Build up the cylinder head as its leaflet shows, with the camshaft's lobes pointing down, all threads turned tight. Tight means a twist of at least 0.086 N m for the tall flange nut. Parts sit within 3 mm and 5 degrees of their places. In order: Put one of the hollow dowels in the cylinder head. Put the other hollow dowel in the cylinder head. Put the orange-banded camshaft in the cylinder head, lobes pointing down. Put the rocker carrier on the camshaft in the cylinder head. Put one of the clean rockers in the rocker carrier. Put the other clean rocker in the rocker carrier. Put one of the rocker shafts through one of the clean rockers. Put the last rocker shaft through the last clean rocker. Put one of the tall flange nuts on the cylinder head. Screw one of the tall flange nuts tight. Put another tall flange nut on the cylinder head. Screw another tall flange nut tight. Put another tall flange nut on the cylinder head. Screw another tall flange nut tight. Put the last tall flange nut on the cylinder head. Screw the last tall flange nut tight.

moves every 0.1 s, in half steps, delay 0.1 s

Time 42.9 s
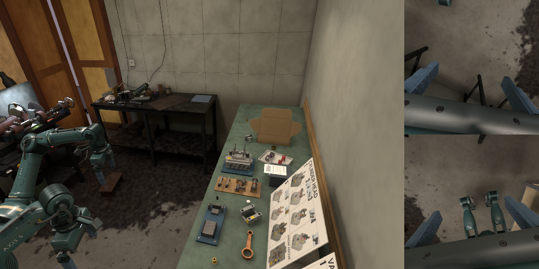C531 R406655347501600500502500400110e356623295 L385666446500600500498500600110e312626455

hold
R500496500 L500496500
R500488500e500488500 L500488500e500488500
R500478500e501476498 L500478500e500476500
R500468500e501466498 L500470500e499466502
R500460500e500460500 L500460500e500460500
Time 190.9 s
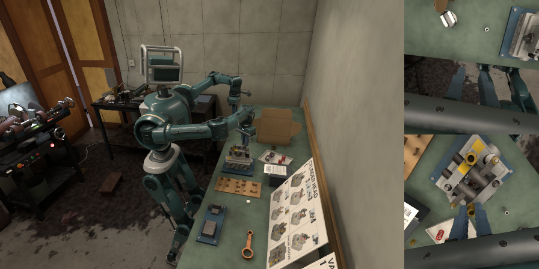C531 R552687528501600501450500586013e510624465 L542663578500600500462500408024e513621646

R502502499500616500500e499490502
R502502499500618500500
R502502499500618500500
R502502499500618500500e499486504
R502502499500618500500
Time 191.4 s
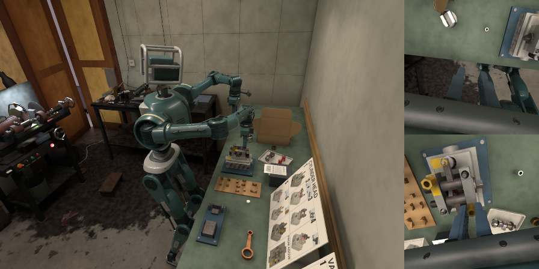C531 R552687528501600501546499589013e510622466 L542663578500600500462500408024e513621646

R502502499500618500500
R502502499500618500500e498488501
R501502498500618500500
R501502498500618500500
R501502498500618500500e498484506
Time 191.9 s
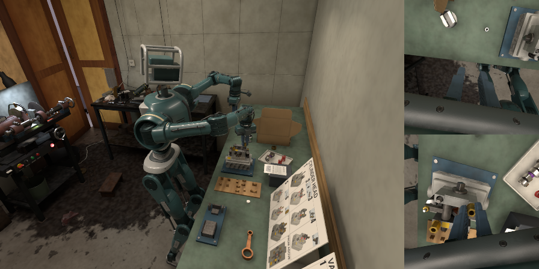C531 R552687528501600500600499497013e510619467 L542663578500600500462500408024e513621646

R502502499500618500500
R502502499500618500500
R501502498500618500500e497486503
R501502498500618500500
R501502498500616500500e497482505
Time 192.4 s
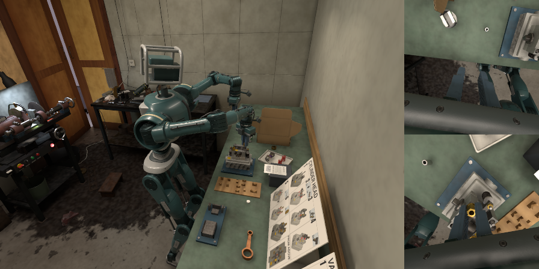C531 R552687528501600500540500408013e509615468 L542663578500600500462500408024e513621646

R502502499500616500500
R502502499500618500500e496482507
R502502499500620500500
R502502499500618500500e496482509
R502502499500618500500
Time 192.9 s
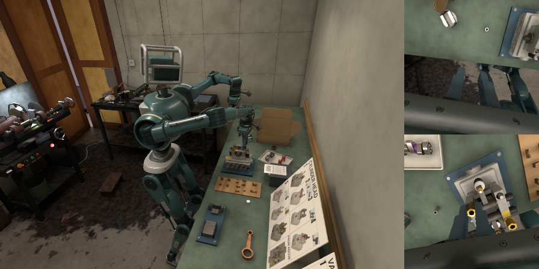C531 R552687528501600500435501424013e508611471 L542663578500600500462500408024e513621646

R502500499500618500500e494478513
R502500499500608500511
R502500499500568500500
R501500498500524500500
hold
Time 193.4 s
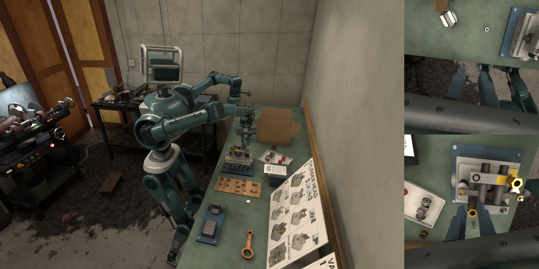C531 R552687528501600501400501501024e507607472 L542663578500600500462500408024e513621646

R500500500500490500500
R500500500500450500500e502506499
R500500500500406500500
R499500502500386500500e505518489
R500500500500382500500
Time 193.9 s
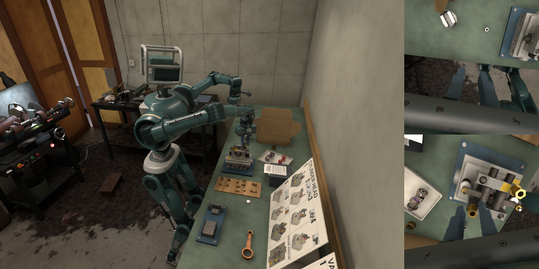C531 R552687528501600501411501454024e508610471 L542663578500600500462500408024e513621646

R500500500500382500500
R500500500500384500500e502516492
R500500500500384500500
R500500500500382500500e502514492
R499502502500382500500
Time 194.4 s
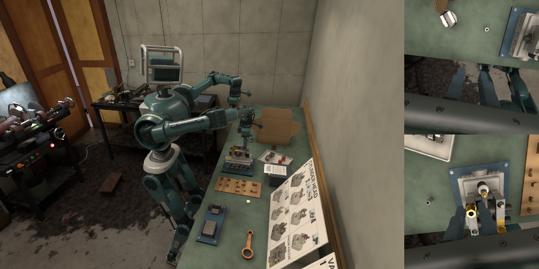C531 R552687528500600501514500401024e509615468 L542663578500600500462500407024e513621646

R500500500501382498500
R500500500500382500500e501510496
R500500500500382500500
R499500502500382500500
R500500500500382500500e501512496
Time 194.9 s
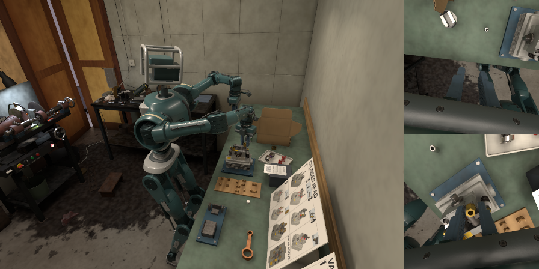C531 R552687528501600501592500460024e510619467 L542663578500600500462500408024e513621646

R501500498500384500500
R500500500500382500500e499506496
R499502502501382498500
R500500500501382498500
R500500500500384500500e501508498
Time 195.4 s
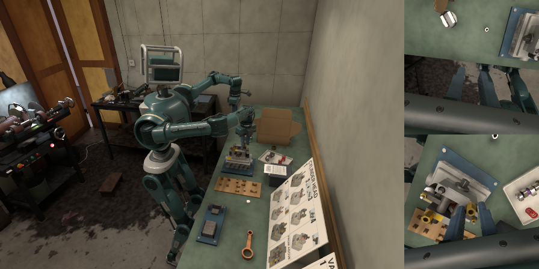C531 R552687528501600501576499565024e510622466 L542663578500600500462500408024e513621646

R500500500500384500500
R500500500500382500500
R500500500500382500500e500504500
R500500500501382498500
R500500500501390498476
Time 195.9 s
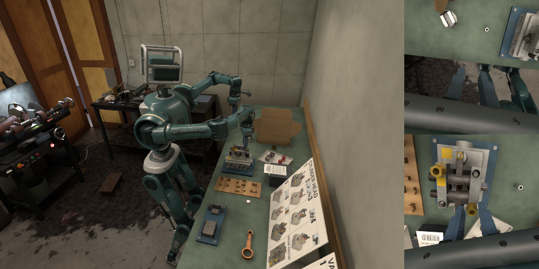C531 R552687528501600501463500593024e510624465 L542663578500600500462500408024e513621646

R500500500500432500500
hold
hold
R500500500500500500500
hold
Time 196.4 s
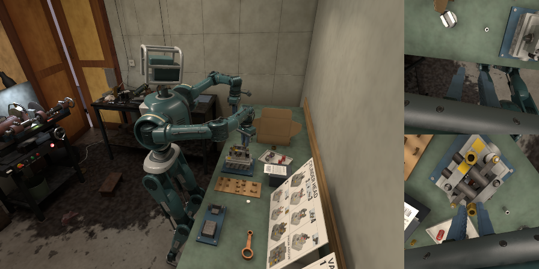C531 R552687528501600501437500578013e510625465 L542663578500600500462500408024e513621646

hold
hold
R501502498500550500500e500494500
R501502498500600500500
R501502498500616500500e499488502
R501502498500616500500
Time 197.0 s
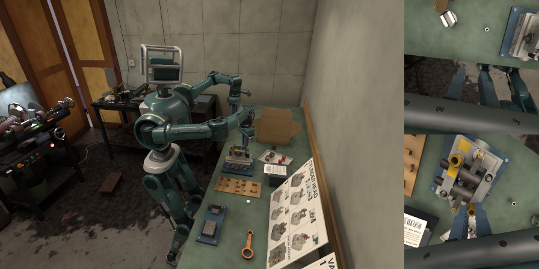C531 R552687528501600501492499600013e510624465 L542663578500600500462500408024e513621646

R500502500499618502500
R500502500499618502500e499490504
R500502500500618500500
R500502500500618500500
R500502500500616500500e499488504
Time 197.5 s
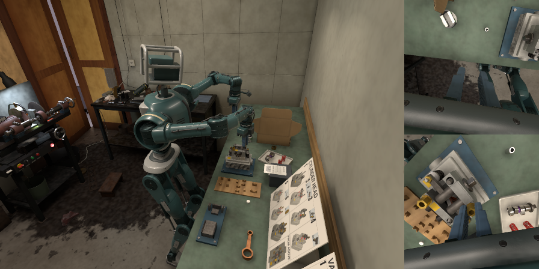C531 R552687528501600500580499559013e510622466 L542663578500600500462500408024e513621646

R500502500500616500500
R500502500500618500500
R502502501500618500500e497486503
R502502501500618500500
R502502501500618500500e498486506
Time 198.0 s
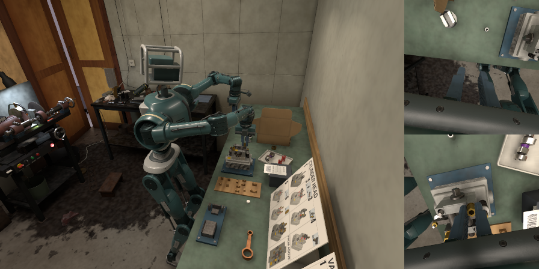C531 R552687528501600500589499454013e510618467 L542663578500600500462500408024e513621646

R502502499500618500500
R502502499502618501500e497484503
R502502499502618501500
R502502499500618500500
R502502499500618500500e497482510
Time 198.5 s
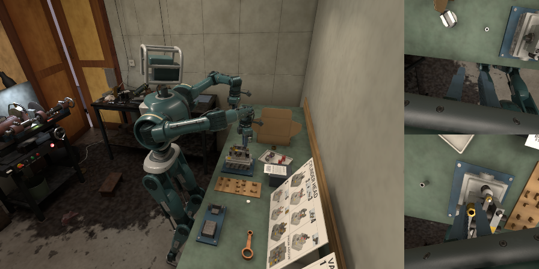C531 R551687528501600501497501400013e509614468 L542663578500600500462500408024e513621646

R502502499500618500500
R503502497500618500500e496482509
R503502497500618500500
R503502497500618500500e495480511
R503500497500610500511
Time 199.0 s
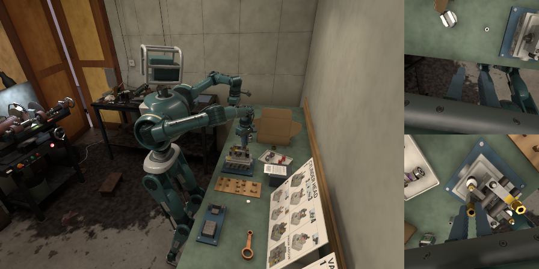C531 R552687529501600500405501470013e508609472 L542663578500600500462500407024e513621646

R503500497500568500500
R501500498500524500500
hold
R499500502500490500500
R499500502500448500500e501506496
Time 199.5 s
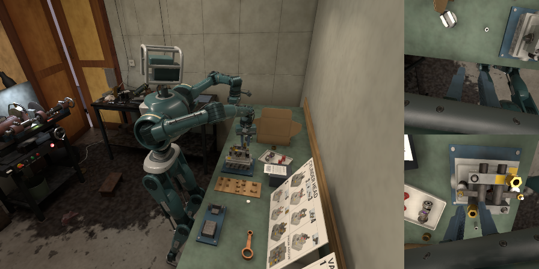C531 R552687528501600500400501500024e508608472 L542663578500600500462500408024e513621646

R500500500500406500500
R500500500500388500500e505518489
R500500500500382500500
R500500500500382500500e504518491
R500500500500382500500
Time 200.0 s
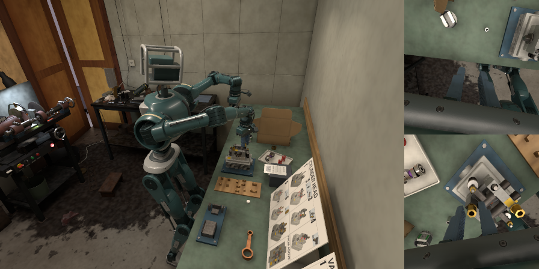C531 R552687528501600501440501420024e509612469 L542663578500600500462500408024e513621646

R500500500500384500500e502516492
R500502500500384500500
R500500500500382500500e503516495
R500500500500382500500
R500500500500382500500e501510496
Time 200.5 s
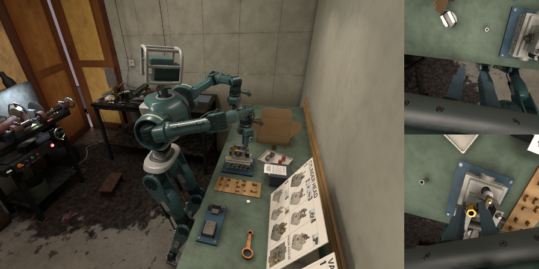C531 R552687528501600501547500412024e510617467 L542663578500600500462500408024e513621646

R500500500500384500500
R500500500500382500500
R500500500501382498500e502512494
R500500500501382498500
R499500502500382500500e501510498
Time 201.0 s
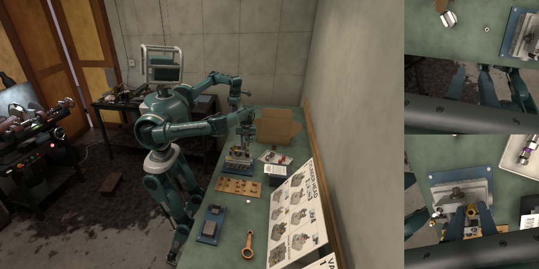C531 R552687528501600501599499515024e510621466 L542663578500600500462500408024e513621646

R500502500500384500500
R500500500500382500500e500504500
R500500500500382500500
R500500500501384498500
R500500500501382498500e501510496
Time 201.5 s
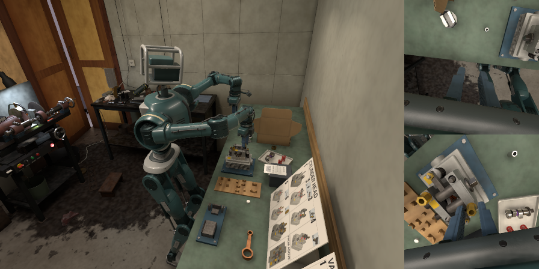C531 R552687528500600501540499592024e510624465 L542663578500600500462500408024e513621646

R500500500500382500500
R500500500500384500500e500502500
R500502500501392498476
R500500500501432498500
R500500500500476500500
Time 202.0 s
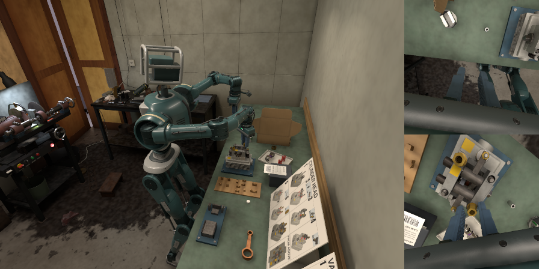C531 R552687528501600501441500581017e510625465 L542663578500600500462500408024e513621646

hold
hold
hold
R502500501500546500500
R502500501500592500500e499492502
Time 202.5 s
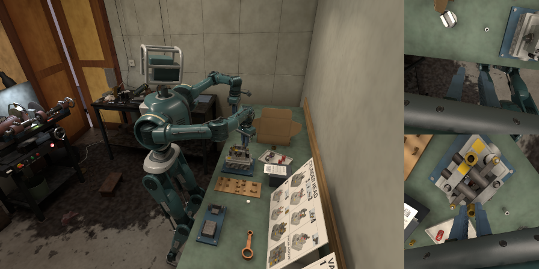C531 R552687528501600501448500586013e510625465 L542663578500600500462500408024e513621646

R502500499500606500500
R502500499499608502500
R502500499499608502500e499490504
R502500499500608500500
R502500499500606500500
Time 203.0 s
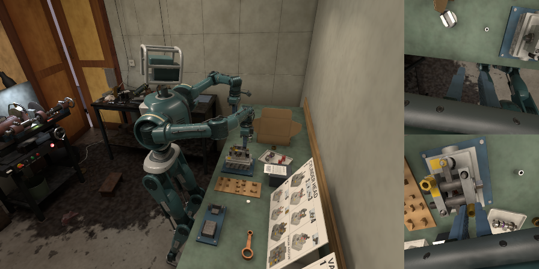C531 R552687528501600501545499589013e510623466 L542663578500600500462500408024e513621646

R502500499500608500500e499490502
R502500499500608500500
R502500499500608500500e499486504
R502500499500608500500
R501500498499608502500
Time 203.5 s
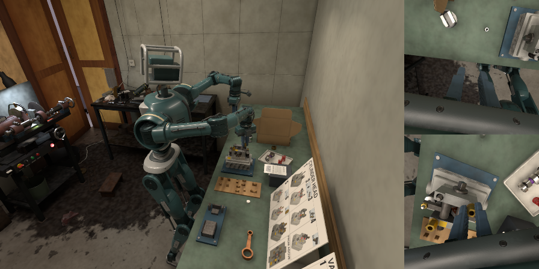C531 R552687528501600501600499509013e510620466 L542663578500600500462500408024e513621646

R501500498499608502500e498486506
R501500498500608500500
R501500498500608500500
R501500498500608500500
R501500498500606500500e498486506
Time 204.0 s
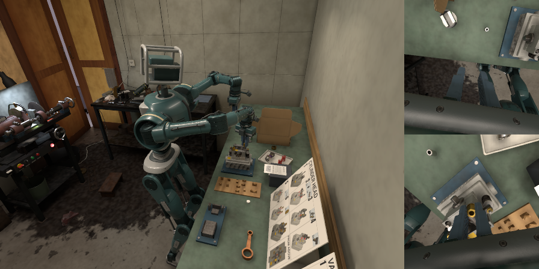C531 R552687528501600500559500420013e510618467 L542663578500600500462500408024e513621646

R501500498500606500500
R501500498500608500500e497482505
R501500498500606500500
R501500498500594500500
R501500498500580500500e497486505
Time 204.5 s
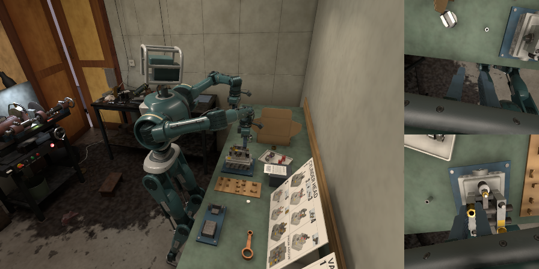C531 R552687528501600500460501408013e509614469 L542663578500600500462500408024e513621646

R501500498500568500500
R501500498500554500500
R501500498500532500500
hold
hold
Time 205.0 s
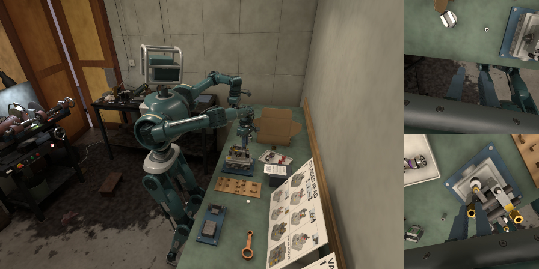C531 R552687528501600500434501425013e509612470 L542663578500600500462500408024e513621646

R501500498500502500511 L475476508
L448454515
R500498500 L435454518
R499496502 L435466518
R499480502 L460482512
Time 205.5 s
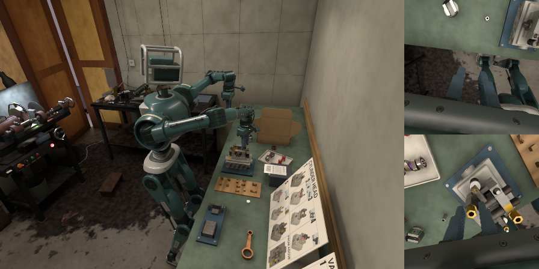C531 R552687528501600500433501426024e509612469 L529654581500600500462500408024e507621650

R500462500 L486494505
R500466500
R500482500
R500492500e498490501
hold
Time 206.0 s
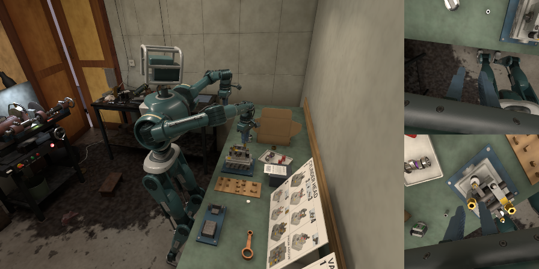C531 R552680528501600500433501426024e508609469 L528653582500600500462500407024e507620650

hold
hold
hold
B500500506
B501500515
B502499526
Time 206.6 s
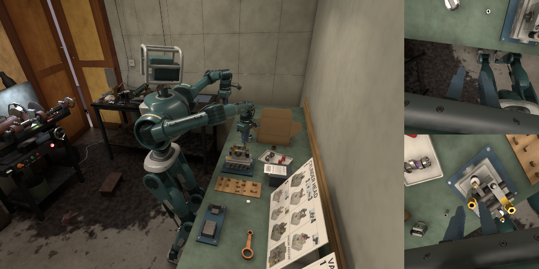C531 R552680530501600500434501425024e509608471 L527653583500600500463500407024e504620652

B502499536
B503499546
B504499554
B504498561
B504498567
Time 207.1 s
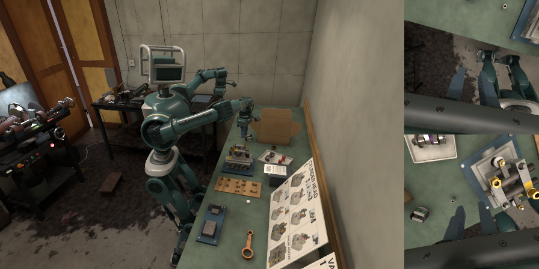C531 R552680551501600500449501414024e521608484 L518653598500600500482500402024e483620661

B505499573
B505499576
B505498577
B505498577
B505498576
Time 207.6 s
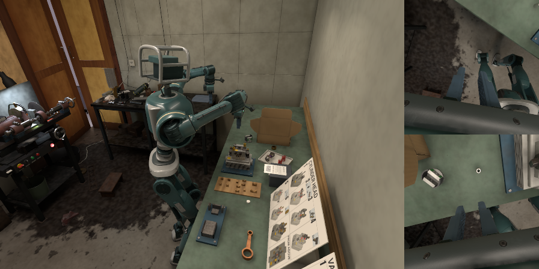C531 R546680579501600501474501404024e535608509 L501653616500600500508500400024e447620667

B505499572
B505499568
B504499563
B503498555
B503499547
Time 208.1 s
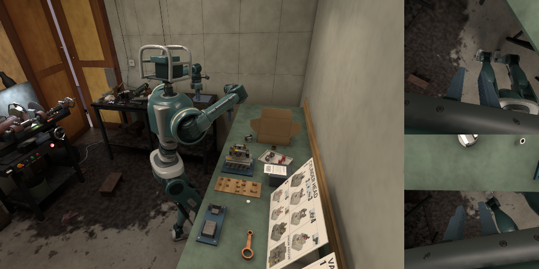C531 R533680605500600501500501400024e540608533 L479653628500600500534500406024e415620664

B503499539
B502499529
B501499518
B501500507
hold
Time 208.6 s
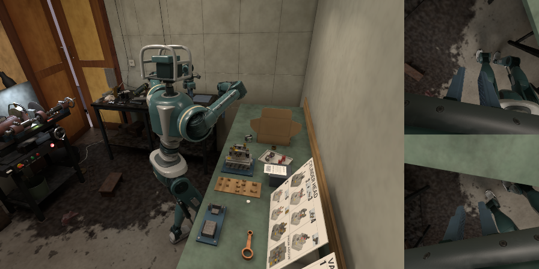C531 R525680615500600501512501401024e540608543 L469653632500600500545500411024e403620661

hold
hold
hold
R509502490500500500512
R523504475
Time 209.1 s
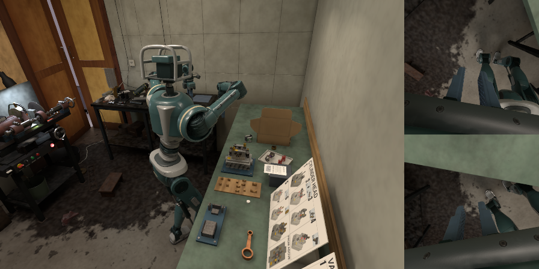C531 R525680614500600501512501401024e541608542 L469653632500600500544500410024e404620661

R544506452500502500500
R560510431500504500500
R576512415e549488418
R585512405499502502500e547490407
R587514399498504501500e545502402
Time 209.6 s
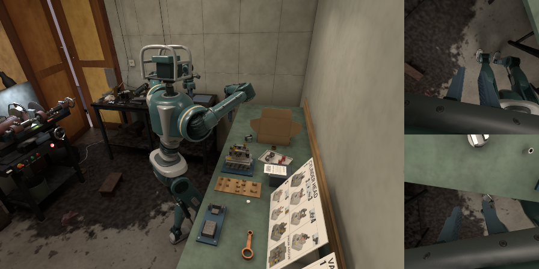C531 R542683597501600501510501400036e554606523 L469653632500600500544500410024e404620661

R587516399498504499500e536506402
R589514399500504500500e528506402
R589512399500504500500e521510404
R589514399498504499500e514512409
R588514401498504499500e507514417
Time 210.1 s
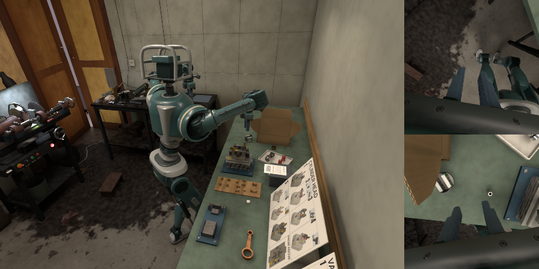C531 R566687569500600501506501400036e561609495 L469653632500600500544500410024e404620661

R588514401e503518420
R588514401498504499500e499520425
R588514401e497524433
R588514401500504500500e496534437
R588514401500504500500
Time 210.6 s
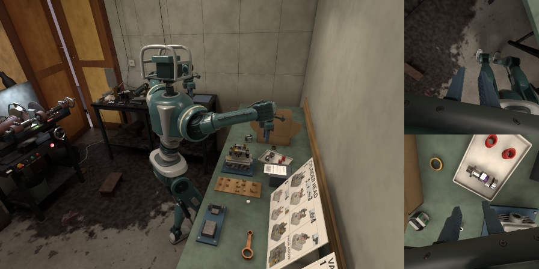C531 R592691542500600501502501400036e561616475 L469653632500600500544500410024e404620661

R591514400500504500500
R588514401498504499500
R588516403
R585524407498502499500e502524501
R579538411500504500500e507530514
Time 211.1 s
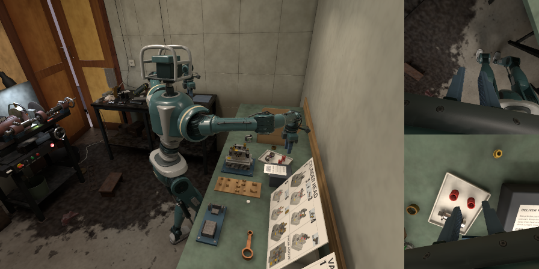C531 R617695514499600500499500400036e561623468 L469653632500600500545500410024e404621661

R564564430e511542528
R544580452499502498500e512548532
R525564476
R510534494
R502514501
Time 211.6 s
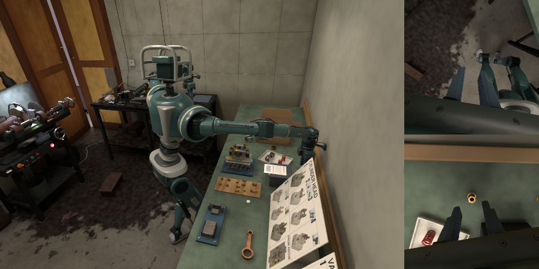C531 R630711500499600500497500400036e563634475 L469653632500600500545500410024e404621661

hold
hold
hold
R500506500
R501514498500502500500
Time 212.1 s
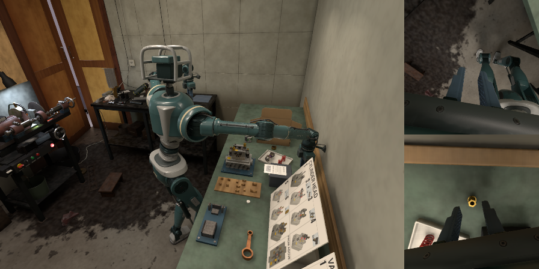C531 R630712500500600500497500400036e563634475 L469653632500600500544500410024e404621661

R500526500
R500534500500502500500
R500532500
R500522500
R500512500
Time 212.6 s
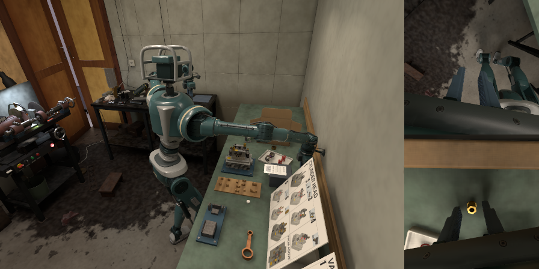C531 R630719500500600500495500400036e563639478 L469653632500600500544500410024e404621661

hold
hold
hold
R500498500500500500464
hold
hold
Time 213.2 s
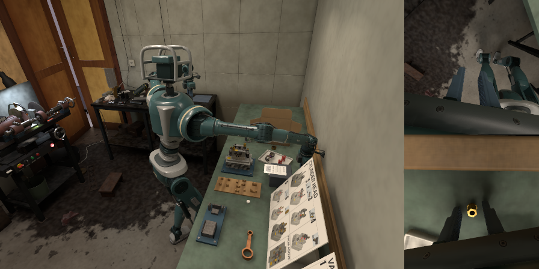C531 R630720500500600500495500400026e563639478 L469653632500600500544500410024e404621661

hold
hold
hold
R500494500
R500482500
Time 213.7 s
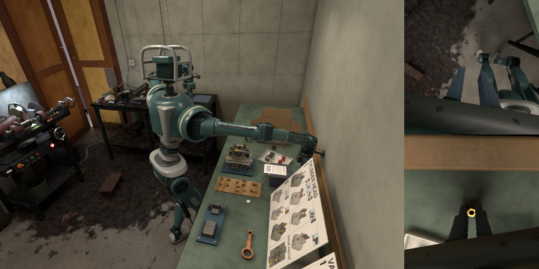C531 R630720500500600500495500400013e563639478 L469653632500600500544500410024e404621661

R496462501500492500500
R487436503500480500500
R474414504502462501500e488440451
R461396508502440501500
R451392512499424502500
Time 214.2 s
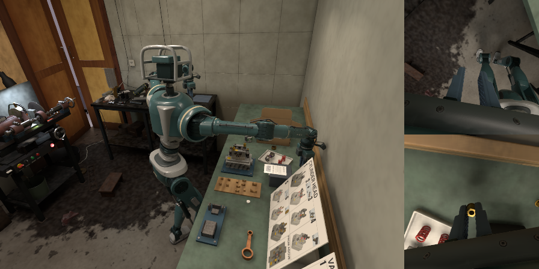C531 R626703501501600501518500402013e560626466 L469653632500600500544500410024e404620661

R445392512499414502500
R443404512499410502500
R441426511499410502500e479476463
R443452514501408502500e480486468
R443476514501408502500e481494470
